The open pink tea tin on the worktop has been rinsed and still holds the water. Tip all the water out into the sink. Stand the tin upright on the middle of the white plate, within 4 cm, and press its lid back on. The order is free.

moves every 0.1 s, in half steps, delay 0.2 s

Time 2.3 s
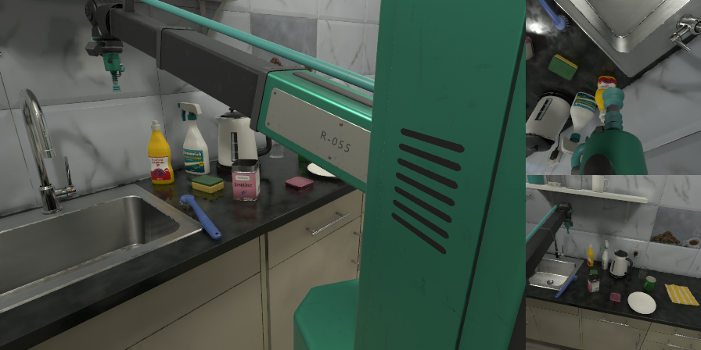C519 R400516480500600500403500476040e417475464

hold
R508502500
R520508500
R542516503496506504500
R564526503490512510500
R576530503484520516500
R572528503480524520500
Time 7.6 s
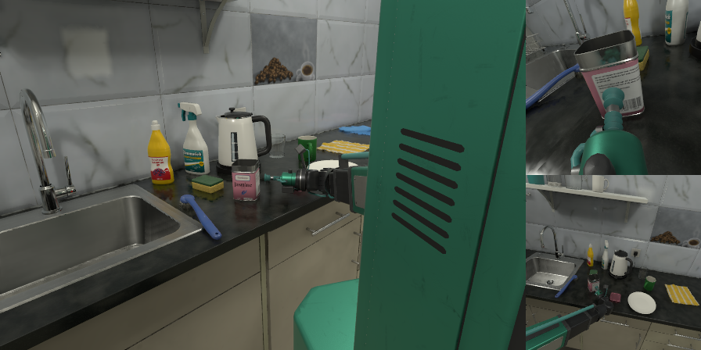C519 R498585487402500522522500598000e547578453

R484500504500498500500
R492500502
hold
hold
hold
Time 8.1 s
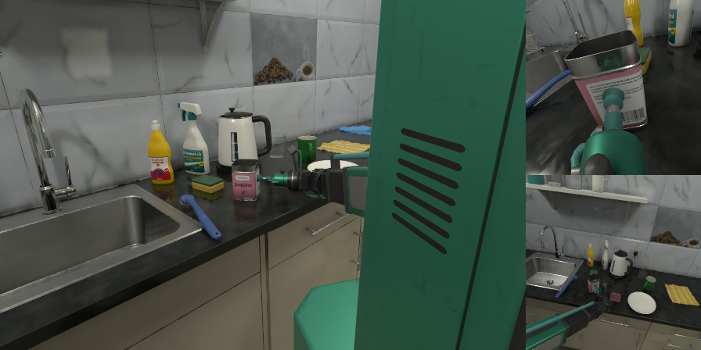C519 R493585488402500521521500598000e544578454

hold
hold
hold
hold
hold
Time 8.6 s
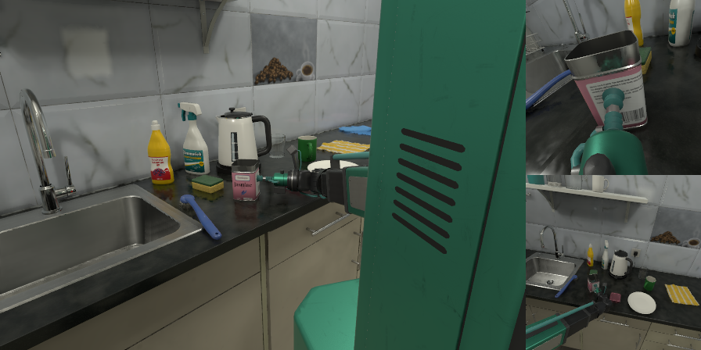C519 R493585488402500521521500598000e544578454

hold
hold
hold
hold
hold
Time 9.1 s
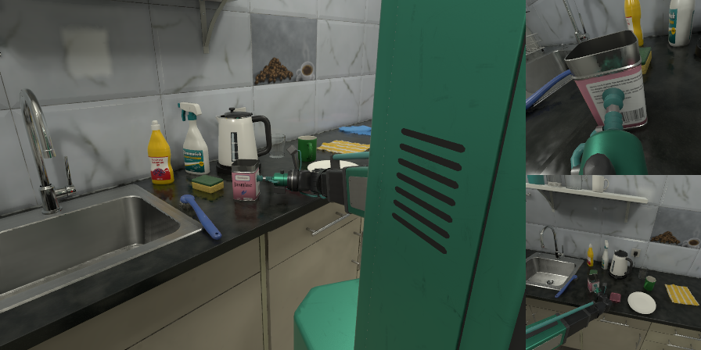C519 R493585488402500521521500598000e544578454

hold
hold
hold
hold
hold
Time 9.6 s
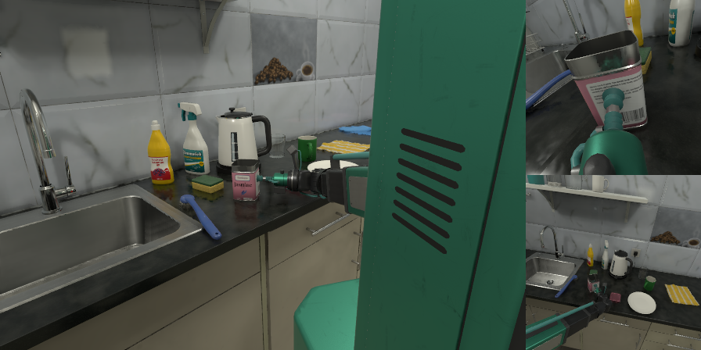C519 R493585488402500521521500598000e544578454

hold
hold
hold
hold
hold
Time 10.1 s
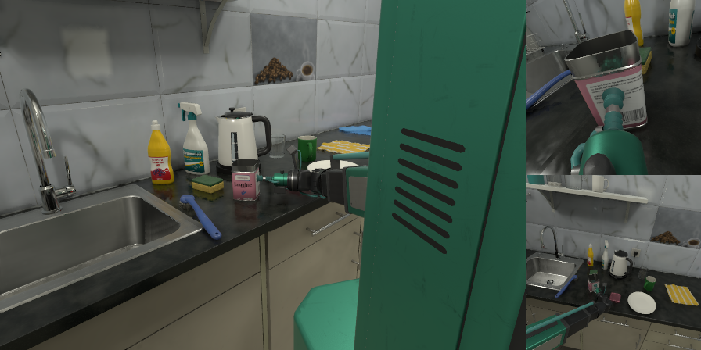C519 R493585488402500521521500598000e544578454

hold
hold
hold
hold
hold
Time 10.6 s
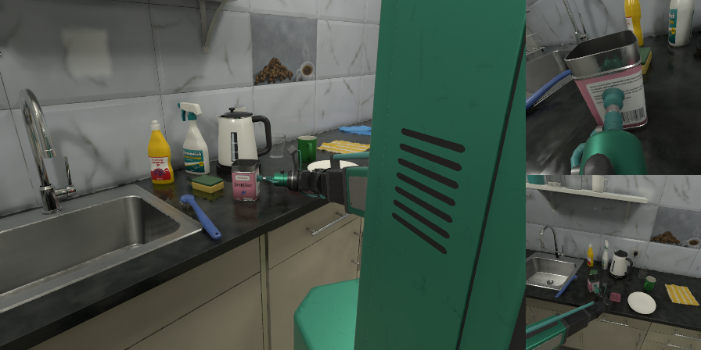C519 R493585488402500521521500598000e544578454

hold
hold
hold
R498492500
R494480498
